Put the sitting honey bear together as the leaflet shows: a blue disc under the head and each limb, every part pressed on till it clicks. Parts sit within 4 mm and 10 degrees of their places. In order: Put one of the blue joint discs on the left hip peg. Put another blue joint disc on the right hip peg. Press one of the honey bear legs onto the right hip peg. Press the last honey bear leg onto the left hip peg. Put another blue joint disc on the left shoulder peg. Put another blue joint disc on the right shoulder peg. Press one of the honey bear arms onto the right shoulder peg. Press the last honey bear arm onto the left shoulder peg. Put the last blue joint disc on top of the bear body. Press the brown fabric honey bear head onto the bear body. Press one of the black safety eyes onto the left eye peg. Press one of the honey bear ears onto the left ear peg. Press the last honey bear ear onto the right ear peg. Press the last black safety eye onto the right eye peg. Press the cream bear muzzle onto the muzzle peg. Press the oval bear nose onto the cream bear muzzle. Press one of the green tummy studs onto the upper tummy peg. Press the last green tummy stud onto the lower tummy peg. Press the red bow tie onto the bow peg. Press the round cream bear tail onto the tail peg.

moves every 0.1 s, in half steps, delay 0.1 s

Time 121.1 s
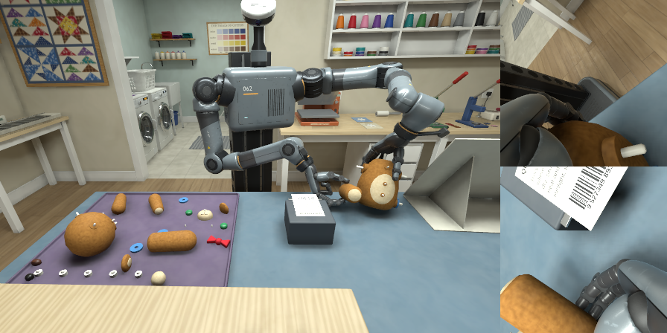C525 R574604423596514474478591466048t515513624i526578625m506578625r486543557e464604488 L606591426475590465521469407096t512509622i529399624m506395624r483401621e636522503

Rt501495499i501505500m500505500r500499502
R505504496t501491500i501510500m500511500r500499505 L499534498
R505504496t501493500m500509500r500499505
R505504496t501497500i500504500m500504500r500499505
R500504497t501501500i500499500m500502500r500499505
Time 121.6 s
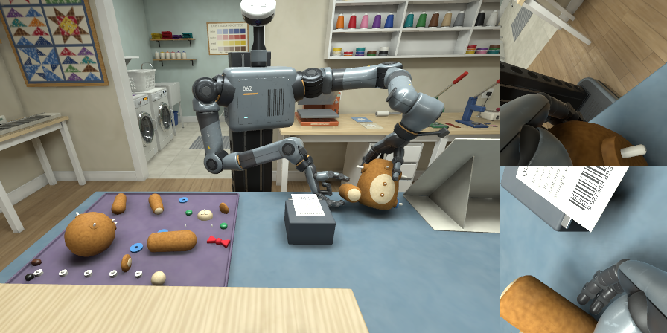C525 R574604423596514474478591466064t516506623i527587625m506587625r487542561e464604488 L606591426475590465520469407096t511509622i529399624m506395624r483401621e636522503

R476500502r500499504
R450490506r500499503e456504513
R433458504500498503500m500499500 L496532498
R425428498498494507500m500498500 L495530497
R428412483495490512500e476496465 L495520497510494499500
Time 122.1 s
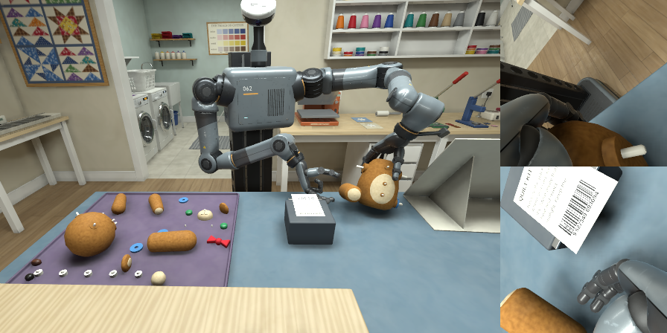C525 R564600425596515475477591465064t517507623i527586625m506588625r487540566e457605490 L606591426475590465520469407096t511509622i529399624m506395624r483401621e636522503

R433404465492486515500e491490437 L493508495517484496500
R436406447491484518500e502484419 L492504494528470492500
R436410437488482520500e498472399 L488504495536460490500
R436412428487478522500e495460389 L489504499542454488500
R437420422487478524500e489448388 L490502501542450488500
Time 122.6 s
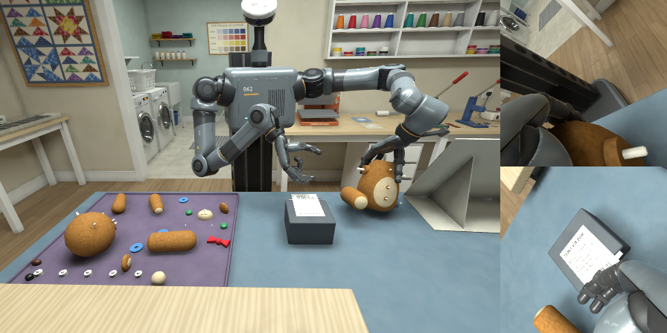C525 R545576415595527485469584455063t517507623i527586625m506587625r487540566e453601473 L605591424487596477538483409095t511509622i529400625m506395625r483401621e634523496

R437428417485478526500e483440396 L492502499536446490500
R436434410485476526500e466428401 L492500496526442494500
R435440411486474527500e430406402 L490498498513440497500
R428444412483474530500e402382413 L490496501504438499500
R420450415482472531500e400378438 L490494503500436500500
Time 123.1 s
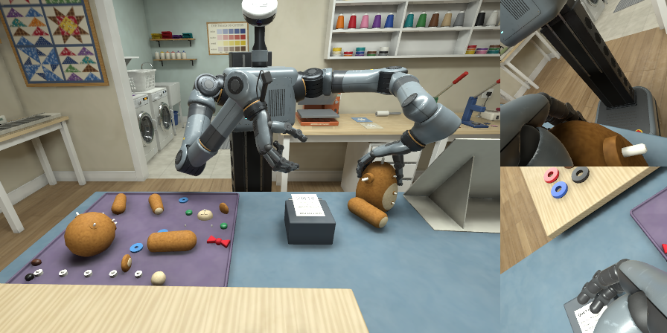C525 R527557392587549502463569437063t517507623i527586625m506587625r487540566e444582444 L603592425500600502579501438095t513508623i529399624m506395625r483401622e632525490

R414456418480470532500e428398461 L490496501498436501500t505443498i498533502m500521500
R407466424479468537500e438408479 L489496499498438501500
R402476434478466539500e440418494 L489496499497438500500
R393490452477464541500e442440509 L489496499497438500500
R386506471475462542500 L489496499498438501500
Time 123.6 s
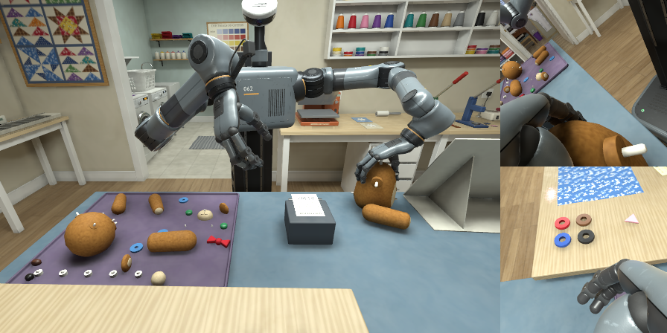C525 R505548373566574513465546418063t517507623i527586625m506587625r487540566e423554434 L601592425499600503599501488095t512508623i529398624m506395625r483401622e635520503

R389526492475462542500 L487496498497438500500
R393542507477464541500 L487496498499436498500t504444498i498533502
R403560519480468538500 L487496498499438498500
R414576526482470534500 L489496496499438498500
R428592527483472530500e447526579 L489496496499436498500
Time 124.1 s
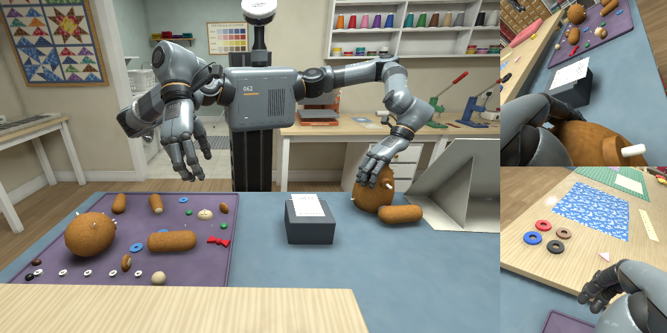C525 R471556369524596511488514402063t517507623i527586625m506587625r487540566e405549447 L597592424499600502585499552095t512508623i529398624m506395625r483400622e636515515

R444604524485478526500 L488496495499438498500
R462614520490482522500 L488496492505440496500
R475610514493488516500 L488494489513442494500
R484592509496492508500 L488494486525446492500
R493566504498496504500 L490496482535450491500e501508439
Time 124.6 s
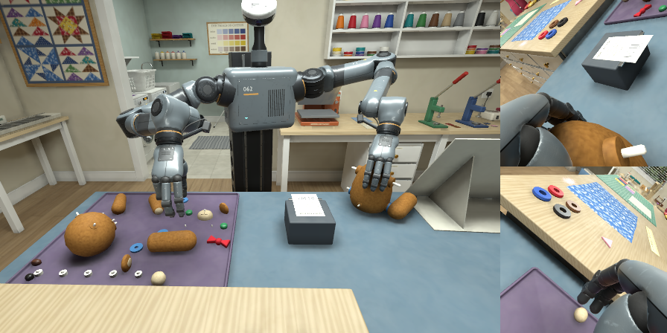C525 R456585375500600501506501400063t517507623i527586625m506587625r487540566e395556466 L594591422500600508541493591095t511508623i529398624m506394624r483400621e636514520

R497534500 L493496482540452492500
R499510498 L494500487538458492500
L495508494529470494500
L497516500520480496500
R503498503 L501516504512490498500
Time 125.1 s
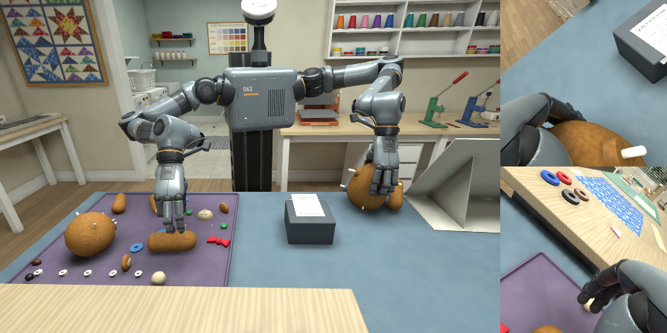C525 R455594375499600501508501400063t517507623i527586625m506587625r487540566e395559468 L592590418497592538501462592095t511508623i529398624m506394624r483399621e635517503

hold
hold
L501516510
hold
hold
R500498500
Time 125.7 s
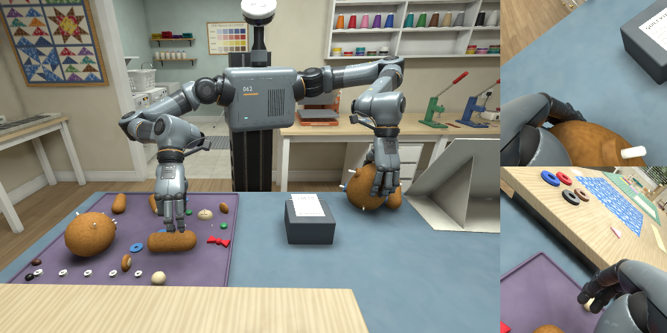C525 R455594376499600500508501400063t517507623i527586625m506587625r487540566e395559468 L592590418497592540496460591095t510508623i529398624m506394624r483399621e634517500

R500496503
R500496503 Lt508445498i497534502r501508501
R500498503
hold
hold
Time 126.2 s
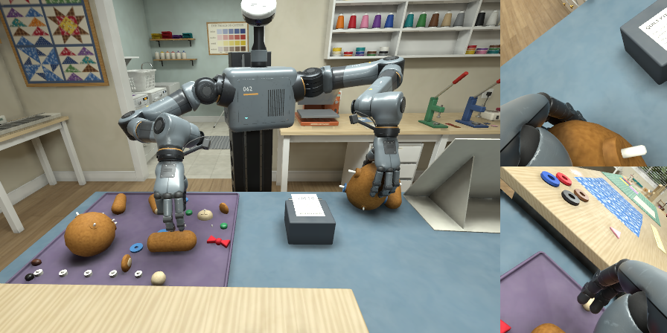C525 R455593376499600500508500400063t517507623i527586625m506587625r487540566e395558469 L592590418497592540497460591095t511508623i529398624m506394624r483400621e634517500

R503528497499500498500t500498500i500503500m500502500
R503554497t500495500i500505500m500505500
R502566499500502497500m500504500 L499516508
R503564497t500497500
R503550500
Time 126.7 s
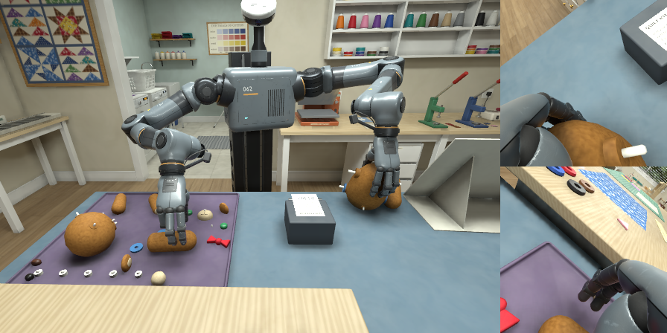C525 R455604376500600500507500400071t517503623i528591625m506591625r487540566e396563471 L592590418497591540496460591095t512508623i529398624m506394624r483400621e634517500

R503530500
R503514500
hold
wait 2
Rt500506500i500496500m500495500
R502496499
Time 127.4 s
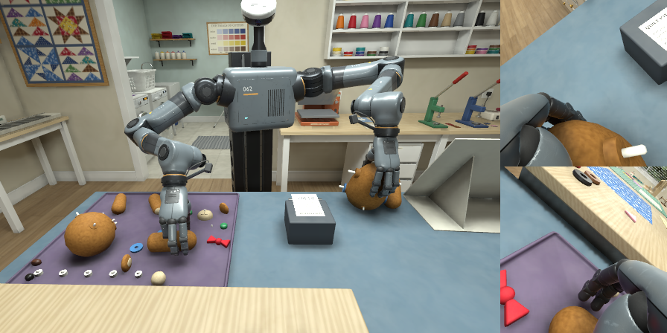C525 R455610376501600500507500400072t517502623i528591625m506591625r487540566e397566472 L592590418497591540496460591095t512508623i529398624m506394624r483400621e634517500

Rt500506500i500496500m500495500 Lt506445498i497534502r501509501
Rt500505500i500496500m500495500
Rt500505500i500496500m500495500
Rt500504500i500496500m500495500
Rt500504500i500496500m500495500
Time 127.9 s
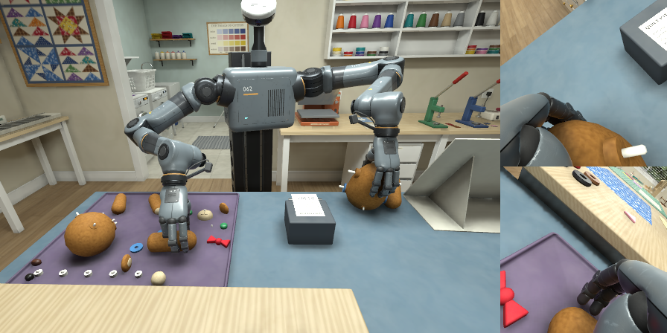C525 R455610376501600500507500400057t517511623i527585625m506583625r487540566e397566472 L592590418497591540496460591095t511508623i529398624m506394624r483400621e634517500

Rt500504500i500496500m500495500
Rt500504500i500495500m500494500
Rt500499500i500495500m500499500
Ri500495500
Rt500508499m500495498
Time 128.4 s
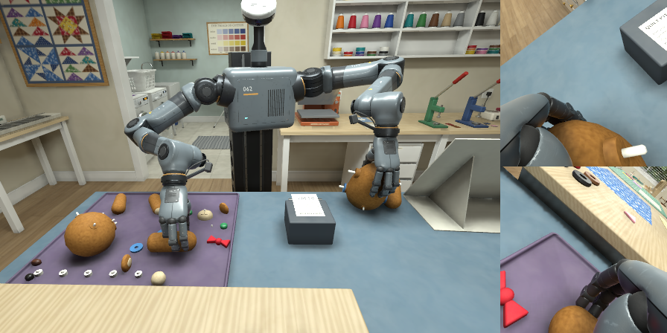C525 R455610376501600500507500400049t517513624i526578625m506578625r487540566e397566472 L592590418497591540496459591095t511508623i529398624m506394624r483400621e634517500

Rt502529495i499488498m500486496r500500498
Rt504546486i498480495m500478493r500500497
Rt505549481i498476493m500476491
Rt506550481i498474493m500474491r500500497
Rr500500497
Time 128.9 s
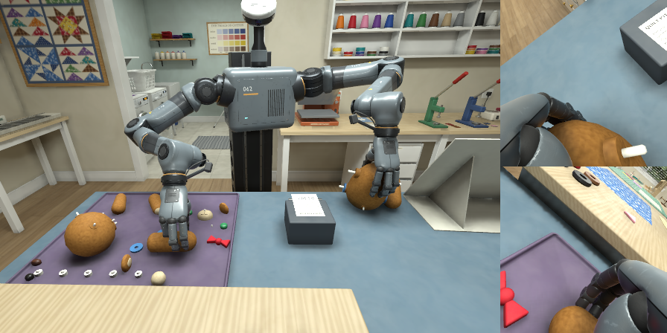C525 R455610376501600500507500400044t516516623i526576625m506576624r487540564e397566472 L592590418497591540496460591095t512508623i529398624m506394624r483400621e634517500

Rt506549480
Rm500474490r500500497
hold
R500486500
R500456500r500501498
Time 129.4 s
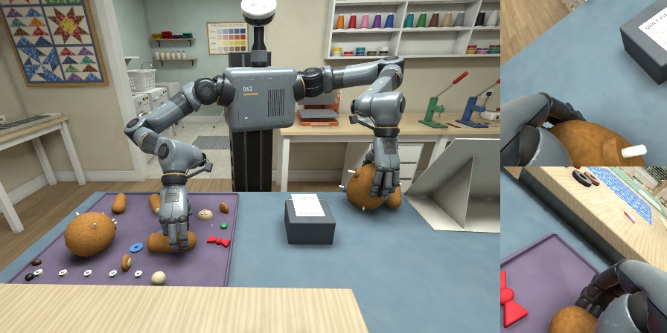C525 R455609376500600500507500400044t516516624i526576625m506576625r487540559e397566472 L592590418497591540496460591095t512508623i529398624m506394624r483400621e634517500

R503422500 Lt505446499r501510501
R503390500
R503392500t507549480r500501499e489456481
R503414500e493462482
R500446500
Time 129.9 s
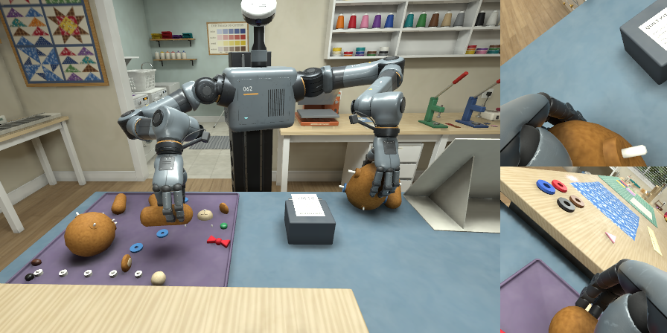C525 R455588376501600500507500400043t516516624i526576625m506576625r487542558e395558468 L592590418497591540496459591095t511508623i529398624m506394624r483400621e634517500

R500476500
hold
R502500499
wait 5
R504502499
R507502499501498502500
